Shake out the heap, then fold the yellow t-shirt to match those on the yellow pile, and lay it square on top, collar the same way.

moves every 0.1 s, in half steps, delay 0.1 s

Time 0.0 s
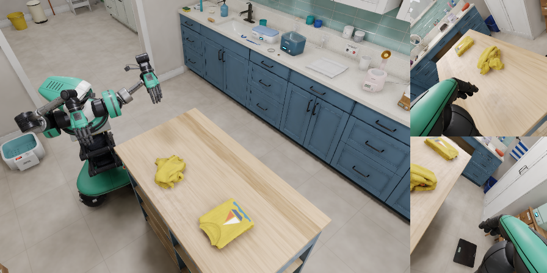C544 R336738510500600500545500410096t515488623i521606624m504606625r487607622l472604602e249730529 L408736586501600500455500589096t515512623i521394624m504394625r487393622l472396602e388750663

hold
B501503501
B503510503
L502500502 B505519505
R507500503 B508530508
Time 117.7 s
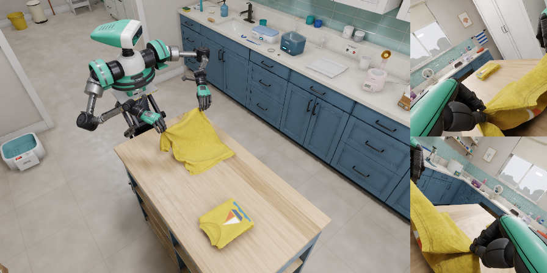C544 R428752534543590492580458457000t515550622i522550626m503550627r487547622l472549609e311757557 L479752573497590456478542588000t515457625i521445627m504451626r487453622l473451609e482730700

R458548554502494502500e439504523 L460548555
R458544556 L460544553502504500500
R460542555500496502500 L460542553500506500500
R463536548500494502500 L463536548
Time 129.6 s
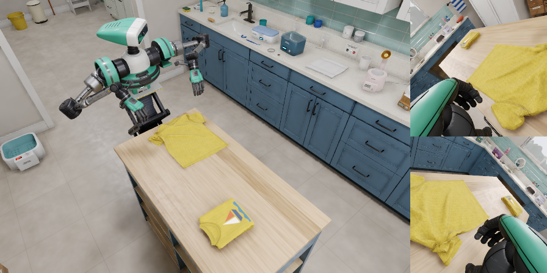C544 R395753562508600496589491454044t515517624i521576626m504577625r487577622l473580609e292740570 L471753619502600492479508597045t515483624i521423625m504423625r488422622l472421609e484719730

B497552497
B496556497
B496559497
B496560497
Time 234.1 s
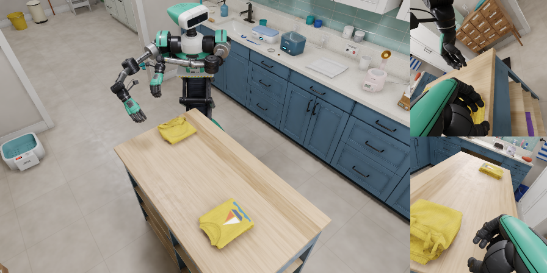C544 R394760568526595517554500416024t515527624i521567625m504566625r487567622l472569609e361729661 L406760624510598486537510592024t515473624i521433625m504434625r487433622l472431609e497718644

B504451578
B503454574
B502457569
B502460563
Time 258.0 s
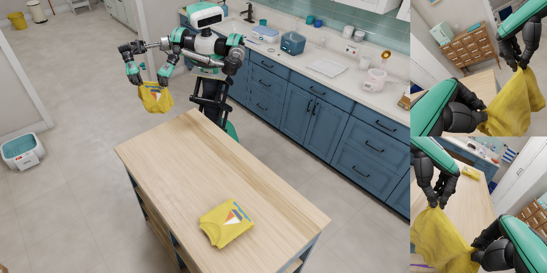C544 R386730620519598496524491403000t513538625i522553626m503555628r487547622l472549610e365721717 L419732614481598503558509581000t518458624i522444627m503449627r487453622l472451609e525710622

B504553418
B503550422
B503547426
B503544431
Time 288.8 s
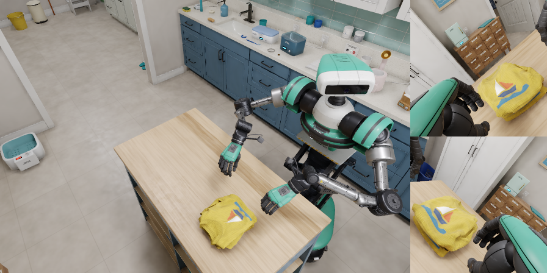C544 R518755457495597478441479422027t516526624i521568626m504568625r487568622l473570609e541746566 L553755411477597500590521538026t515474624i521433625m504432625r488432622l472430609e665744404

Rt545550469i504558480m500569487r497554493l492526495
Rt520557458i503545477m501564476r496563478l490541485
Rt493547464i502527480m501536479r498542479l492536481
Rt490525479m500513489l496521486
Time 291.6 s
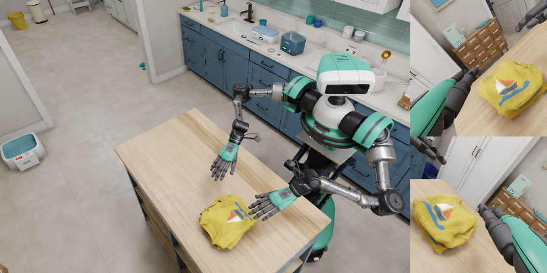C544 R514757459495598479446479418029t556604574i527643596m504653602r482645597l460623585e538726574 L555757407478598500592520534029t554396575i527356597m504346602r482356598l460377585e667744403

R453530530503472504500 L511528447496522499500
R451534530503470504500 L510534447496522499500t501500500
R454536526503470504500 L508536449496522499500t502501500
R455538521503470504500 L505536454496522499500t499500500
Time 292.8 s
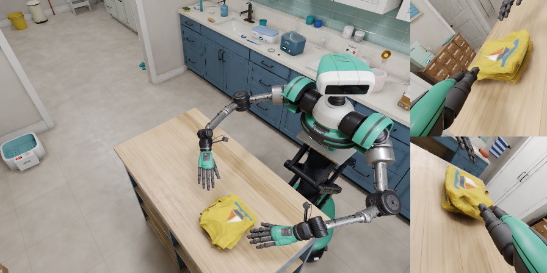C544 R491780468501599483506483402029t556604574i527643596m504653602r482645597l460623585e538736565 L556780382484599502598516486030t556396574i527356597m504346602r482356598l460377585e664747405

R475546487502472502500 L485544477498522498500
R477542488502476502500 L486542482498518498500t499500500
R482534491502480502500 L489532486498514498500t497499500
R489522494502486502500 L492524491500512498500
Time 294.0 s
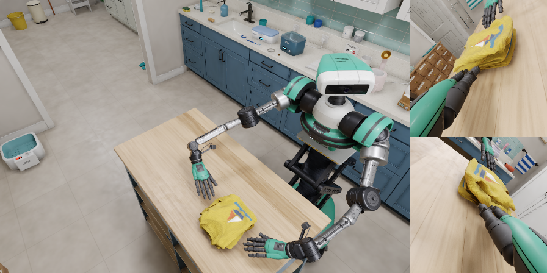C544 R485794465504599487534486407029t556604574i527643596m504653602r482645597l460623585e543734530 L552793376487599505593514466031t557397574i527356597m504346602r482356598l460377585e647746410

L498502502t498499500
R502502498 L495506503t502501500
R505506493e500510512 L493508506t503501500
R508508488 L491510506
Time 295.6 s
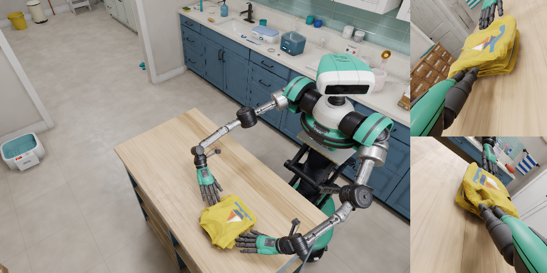C544 R491793456504599487533486407029t556604574i527643596m504653602r482645597l460623585e542739535 L544796381487599505593514466030t555396574i527356597m504346602r482356598l460377585e641746413

L498496502
hold
hold
Rm501501500
R502498498
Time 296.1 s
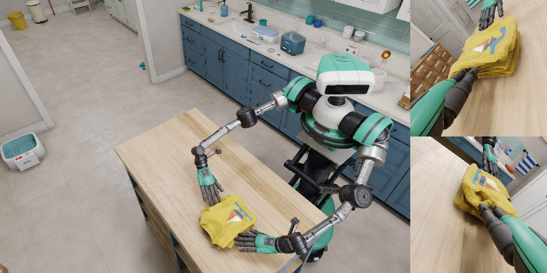C544 R492793456504599487533486407029t556604574i527643596m504653602r482645597l460623585e542739536 L544795382487599505593514466030t555396574i527356597m504346602r482356598l460377585e641746413

R503498495 L498498502
R505500493m500501499 L497498505
R506500491m500501498 L493498507
R508500488 L493498507
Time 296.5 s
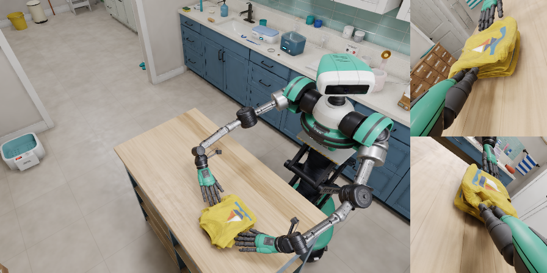C544 R492793455504599487534486407030t556604574i527643596m505654601r482645597l460623585e542739535 L543795382487599505593514466030t555396574i527356597m504346602r482356598l460377585e640746413

R509500486m500501498 L493496507
R509500486 L493496507
R510500488m500502497 L493496507
R510500488m500502496 L493498507
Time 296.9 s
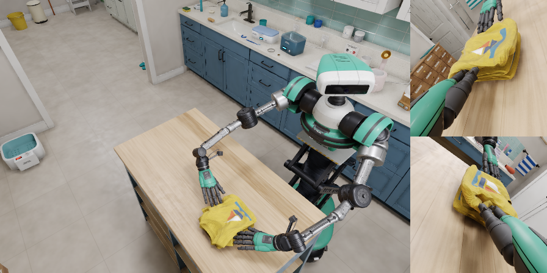C544 R494793452505599486533486407029t556604574i527643596m504653603r482645597l460623585e543739534 L542794384487599505593514466030t555396574i527356597m504346602r482356598l460377585e640746414

R508502490m500502496 L495498505
R505502493m500502495 L497498505
Rm500503494
Rm500502494
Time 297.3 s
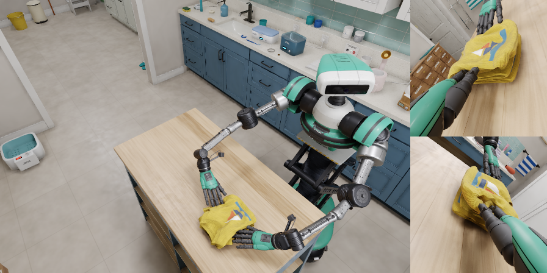C544 R495793450505599486533486407030t556604574i527643596m504654601r482645597l460623585e543739533 L541794385487599505593514466030t555396574i527356597m504346602r482356598l460377585e639745414

Rm500501497 L500500500
Rm500498503
Rm500497506
Rm500497506
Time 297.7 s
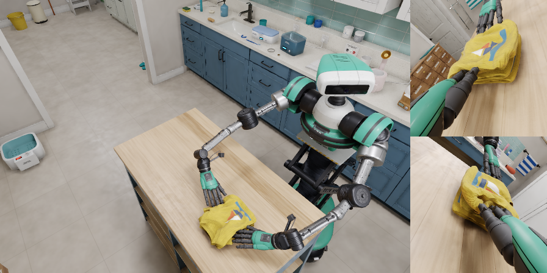C544 R495793450505599487534486407030t556604574i527643596m504655597r482645597l460623585e543739533 L541794385487599505593514466030t555396574i527356597m504346602r482356598l460377585e639746414

Rm500498503
Rm500499502
hold
R500498500
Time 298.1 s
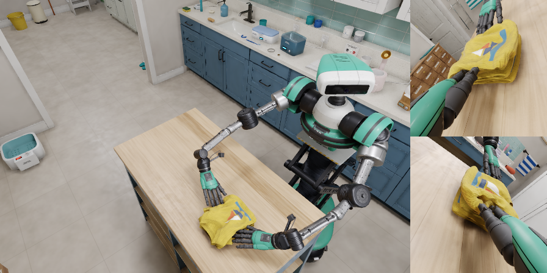C544 R495793450504599486534486407030t556604574i527643596m504654601r482645597l460623585e543739533 L541794385487599505593514466030t555396574i527356597m504346602r482356598l460377585e639746414

L500498500
R502496500m500498501
R502496500 L500496500
R500496502 L502496500
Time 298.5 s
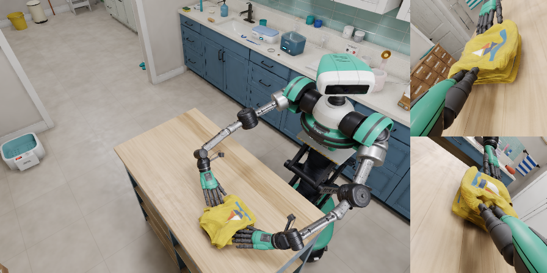C544 R495793450504599486534486407029t556604574i527643596m504653602r482645597l460623585e543739533 L541794385487599505593514466030t555396574i527356597m504346602r482356598l460377585e639745414

R498494502m501500500 L502494498
R498492502 L504496497
R498490502m500501500 L502494498
R498490502 L504496497
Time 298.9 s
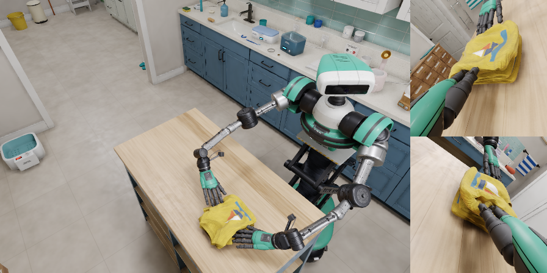C544 R495792450504599487534486407029t556604574i527643596m505653602r482645597l460623585e543739534 L541793385487599505593514466030t555396574i527356597m504346602r482356598l460377585e639745414

R499492504 L504494497
R497494505 L505496497
R495494507500502500500 L507496496
R496492509 L509496492
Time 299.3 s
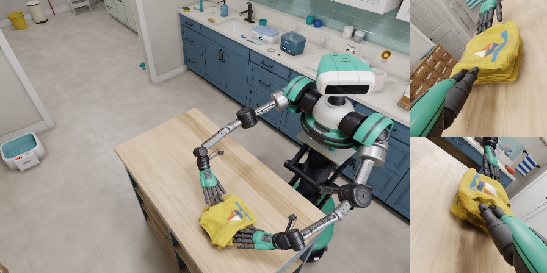C544 R495790451504599487534486407029t556604574i527643596m504654602r482645597l460623585e542738535 L541792384487599505593514466030t555396574i527356597m504346602r482356598l460377585e640745414

R495494513500504500500 L512496489
R495496515 L512496489
R493496518500504500500 L514498489
R493494518 L516498487
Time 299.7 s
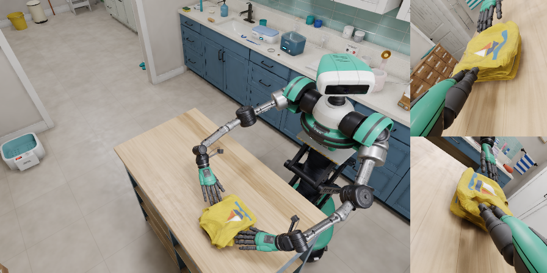C544 R493789453504599487532486406029t556604574i527643596m504653602r482645597l460623585e541739538 L544792382487599505593514466030t555396574i527356597m504346602r482356598l460377585e641745413

R493494518500502500500 L516496487
R496494519500502500500 L514496489
R497494517500504500500 L513496493
R497492517500506500500 L513494495500498500500
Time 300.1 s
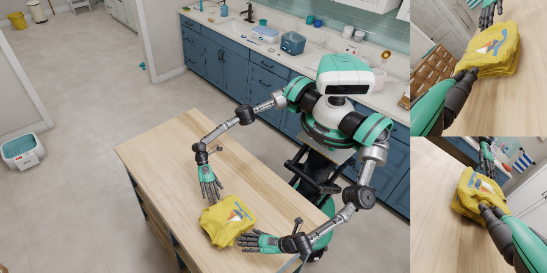C544 R492788457504599487530486406029t556604574i527643596m504653602r482645597l460623585e540739542 L547791380487599505593514466030t555396574i527356597m504346602r482356598l460377585e643745412

R499490515500508500500 L512492498500496500500
R499488515500510500500 L512490498500492500500
R503488514500512500500 L514486499500492500500
R505486515500512500500e494496542 L516482501500492500500
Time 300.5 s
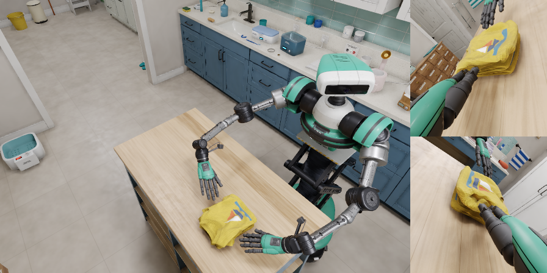C544 R491786460503599486525486404029t556604574i527643596m504653602r482645597l460623585e539740548 L549790379487599505594514468030t555396574i527356597m504346602r482356598l460377585e647746410

R506484517500512500500 L517480505500492500500
R508482517500512500500 L518476507500492500500e536496486
R510484516500510500500 L520476508500492500500
R510480516500510500500 L520474508500492500500
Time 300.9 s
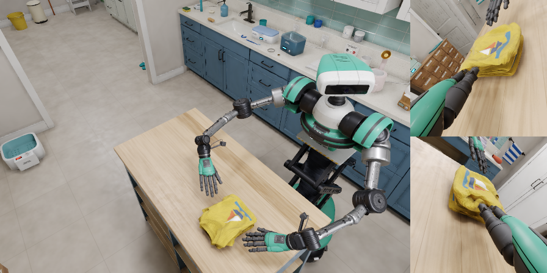C544 R492783463501599486516486402029t556604574i527643596m504653602r482645597l460623585e538739557 L552786380487599504596514474030t555396574i527356597m504346602r482356598l460377585e654747408

R510482516500510500500 L518478510500492500500
R509484514500510500500 L516476509500494500500
R509486513500508498500 L514480509502494498500
R506486509500506500500 L512482508
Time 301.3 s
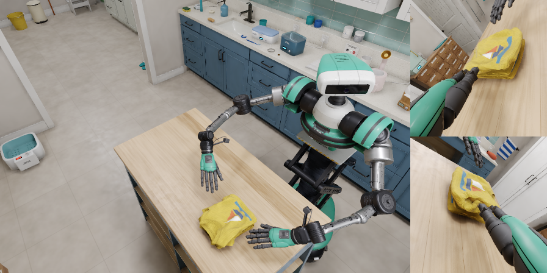C544 R494780467500599486509486401029t556604574i527643596m504653602r482645597l460623585e538738564 L556781381486599503597514479030t555396574i527356597m504346602r482356598l460377585e661747406

R506488507500504500500 L509486506500496500500
R505492505500504500500 L507488505
R505494505 L505492503500498500500
hold
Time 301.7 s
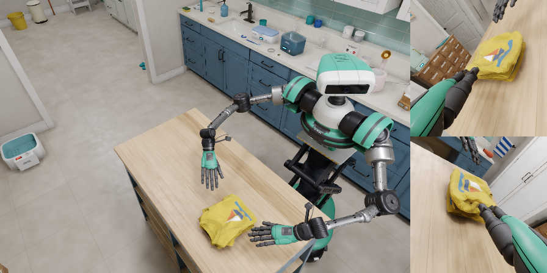C544 R495777468500599486505486401029t556604574i527643596m504653602r482645597l460623585e538738567 L558778383486599503597514482030t555396574i527356597m504346602r482356598l460377585e664746405

L502498500
hold
hold
R495502497
R489508494
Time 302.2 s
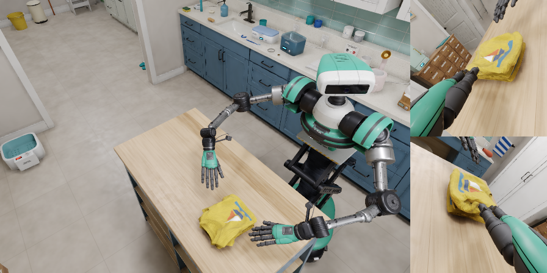C544 R496777469500599486505486401029t556604574i527643596m504653602r482645597l460623585e539738568 L558778383487599503597514482030t555396574i527356597m504346602r482356598l460377585e665746405

R482512491500498500500
R476516491
R471520488500498500500
R468526484500496500500
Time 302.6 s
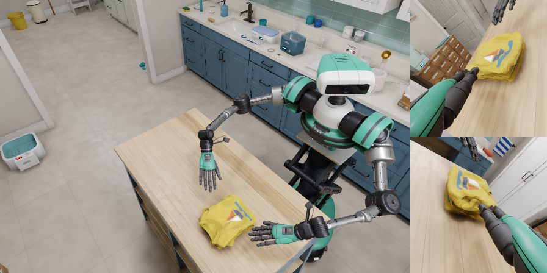C544 R492780467500599486506486401029t556604574i527643596m504653602r482645597l460623585e538738564 L558778383487599503597514482030t555396574i527356597m504346602r482356598l460377585e665746405

R468526484
R471526486500496502500
R475524487
R481524488500496502500
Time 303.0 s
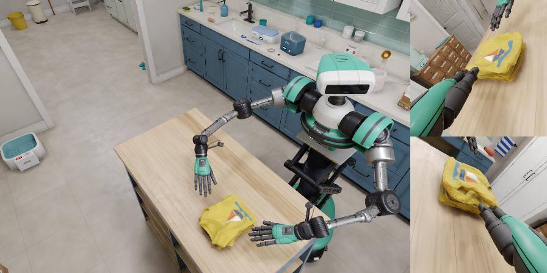C544 R486785464501599486508486401029t556604574i527643596m504653602r482645597l460623585e539739554 L558778383487599503597514482030t555396574i527356597m504346602r482356598l460377585e665746405

R485526489
R490526490
R492526489
R492524489
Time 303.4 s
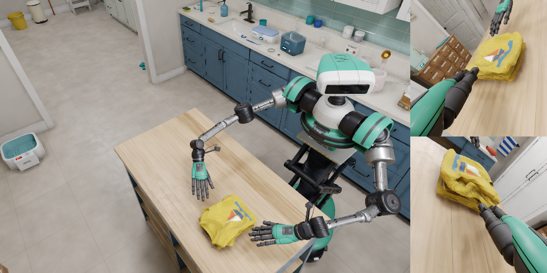C544 R483791461501599487510487401029t556604574i527643596m504653602r482645597l460623585e540740545 L558778383487599503597514482030t555396574i527356597m504346602r482356598l460377585e665746405

R494522489
R498518490
R502512491
R504506491
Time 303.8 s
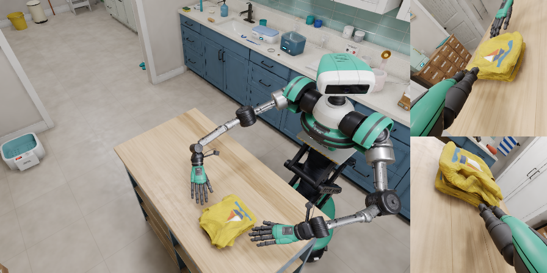C544 R482795459501599487510487401029t556604574i527643596m504653602r482645597l460623585e542739538 L558778383487599503597514482030t555396574i527356597m504346602r482356598l460377585e665746405

R506500491
R508498488
R511498485
R513498485
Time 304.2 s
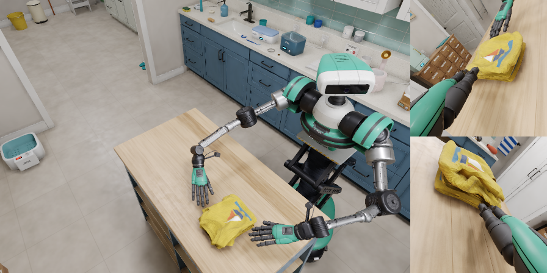C544 R483796457501599487510487401029t556604574i527643596m504653602r482645597l460623585e542740537 L558778383487599503597514482030t555396574i527356597m504346602r482356598l460377585e665746405

R513496485
R511496485
R511494485
R511496485
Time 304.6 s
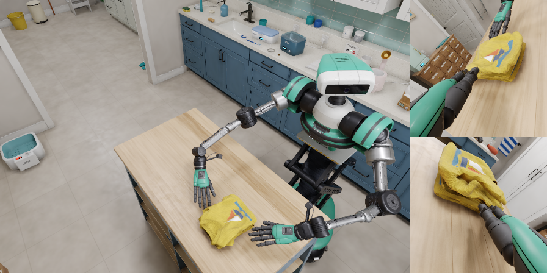C544 R485796454500599487510487401029t556604574i527643596m504653602r482645597l460623585e542740537 L558778383487599503597514482030t555396574i527356597m504346602r482356598l460377585e665746405

R512494487
R512494487
R510494490
R510494490
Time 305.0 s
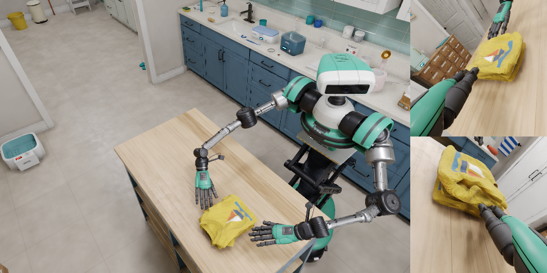C544 R487795451500599487510487401029t556604574i527643596m504653602r482645597l460623585e542741537 L558778383487599503597514482030t555396574i527356597m504346602r482356598l460377585e665746405

R510494490
R510496490m501501498
R510498490
R510500490m501500499
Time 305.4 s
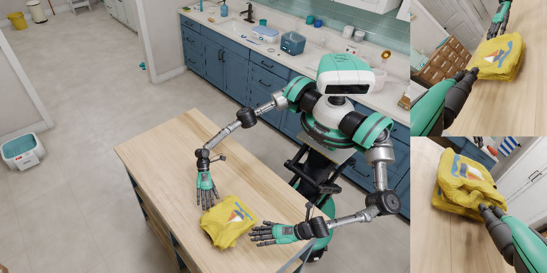C544 R489794449500599487510487401029t556604574i527643596m504653602r482645597l460623585e542741538 L558778383487599503597514482030t555396574i527356597m504346602r482356598l460377585e665746405

R510500490e498496500
R510498490m500500501
R507496493
R505498495
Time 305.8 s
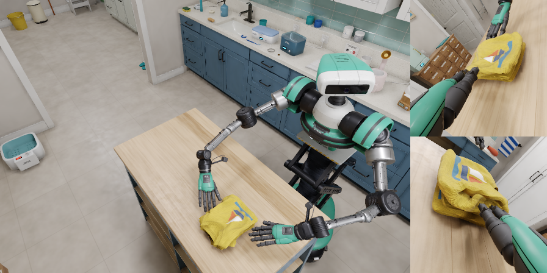C544 R491794447500599487510487401030t556604574i527643596m504654601r482645597l460623585e542741538 L558778383487599503597514482030t555396574i527356597m504346602r482356598l460377585e664746405

R505500495
hold
hold
hold
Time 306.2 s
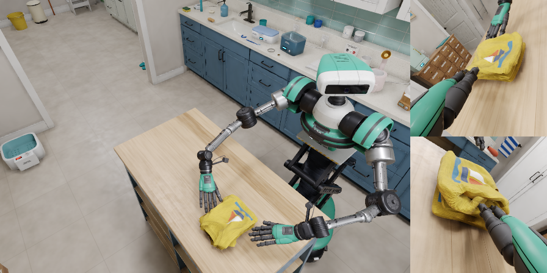C544 R492794446500599487510487401029t556604574i527643596m504654602r482645597l460623585e542741537 L558778383487599503597514482030t555396574i527356597m504346602r482356598l460377585e665746404

hold
R502498500
Rm500499499
R500498502
R498496502m500500499
R498494502m500500501
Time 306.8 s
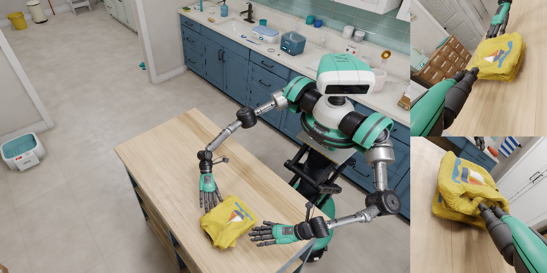C544 R492793446500599487510487401029t556604574i527643596m504653601r482645597l460623585e542741538 L558778383487599503597514482030t555396574i527356597m504346602r482356598l460377585e665746405

R498494502
R497494505m500500501
R495494507
R494492509
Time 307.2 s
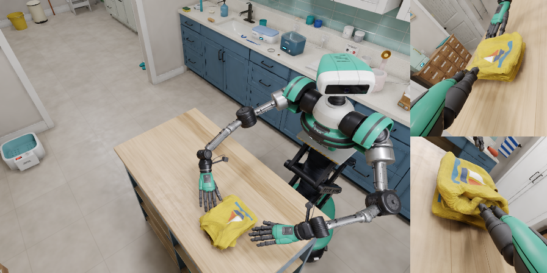C544 R492792447500599487510487401029t556604574i527643596m504653602r482645597l460623585e542741538 L558778383487599503597514482030t555396574i527356597m504346602r482356598l460377585e665746404

R492492512
R490492518
R486492523
R485492528
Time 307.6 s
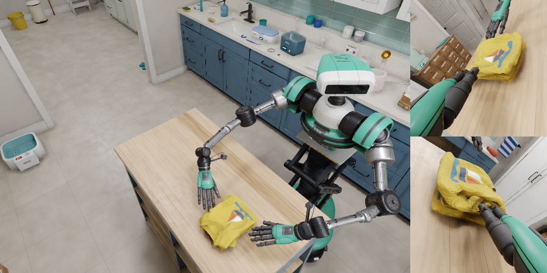C544 R490791449500599487510487401029t556604574i527643596m504653602r482645597l460623585e541740540 L558778383487599503597514482030t555396574i527356597m504346602r482356598l460377585e665746404

R487492527
R492492522
R495490517500502500500
R503484514500508500500
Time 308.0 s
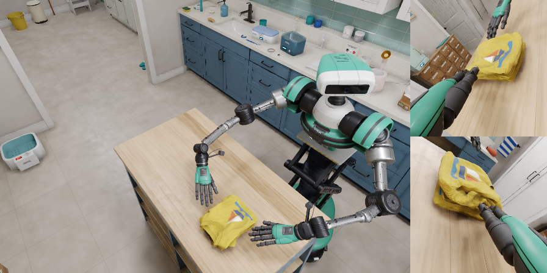C544 R487789454500599487510487401029t556604574i527643596m504653602r482645597l460623585e540740543 L558778383487599503597514482030t555396574i527356597m504346602r482356598l460377585e665746404

R510482516500512500500
R518478519500512498500
R523476522500512498500
R527472521500514500500e494488560
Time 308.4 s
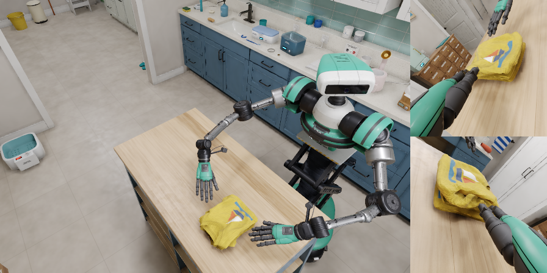C544 R490785458500599487502487401029t556604574i527643596m504653602r482645597l460623585e539740552 L558778383487599503597514482030t555396574i527356597m504346602r482356598l460377585e665746404

R529472523500514500500
R531472520500514500500
R531474520500514500500
R534472516500514498500
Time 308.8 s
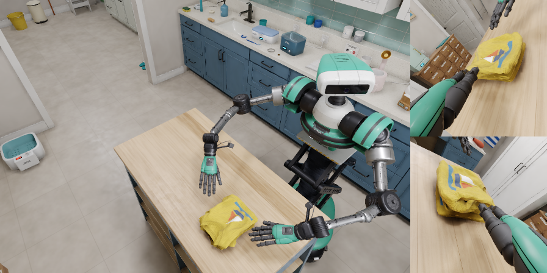C544 R495780462498599487492487401029t556604574i527643596m504653602r482645597l460623585e538738564 L558778383487599503597514482030t555396574i527356597m504346602r482356598l460377585e664746405

R537472513500514498500
R540472508500516500500
R542472506500516500500
R542474504500514500500
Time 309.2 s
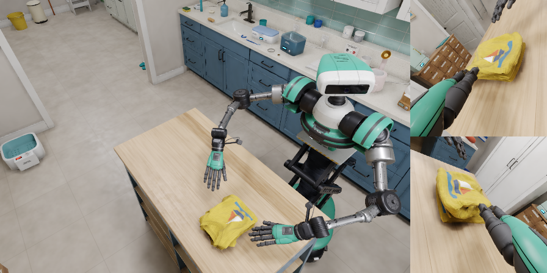C544 R503774465496599487481486403029t556604574i527643596m504653602r482645597l460623585e539735572 L558778383487599503597514482030t555396574i527356597m504346602r482356598l460377585e664746405

R540478504500512500500
R533482501500510500500
R527484501500508498500
R522488499500506498500
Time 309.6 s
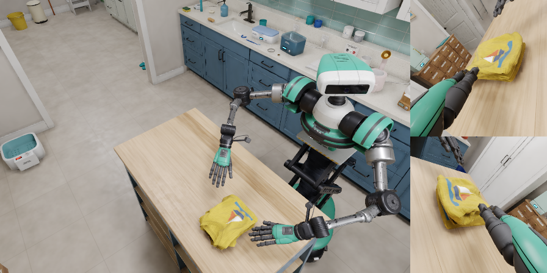C544 R510770465495599487473486405029t556604574i527643596m504653602r482645597l460623585e539734577 L558778383487599503597514482030t555396574i527356597m504346602r482356598l460377585e664746405

R516490501
R508494500500502500500
hold
hold
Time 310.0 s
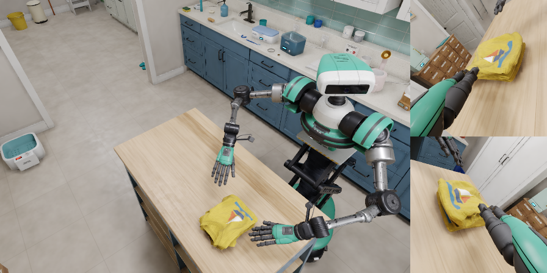C544 R513768465495599487470486406029t556604574i527643596m504653602r482645597l460623585e539733578 L558778383487599503597514482030t555396574i527356597m504346602r482356598l460377585e664746405

R500500492 L495498505500498502500
R498500482498502500500 L488498511501496504500
R496502470495502503500 L481498518501492506500
R494504460493504504500e495504475 L474496522500490508500
